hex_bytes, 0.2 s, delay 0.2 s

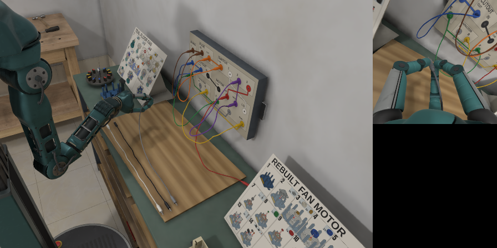R -151 749 1073, 83 28 49, 53 -10 -84, 5, tips 0 -19 151, 5 3 153, -7 4 154. Base. Camera 1766, 1 63 77, 100 -2 0

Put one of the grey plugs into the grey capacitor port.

84986588C71D93F712FB5800800800800800800800800800800800800
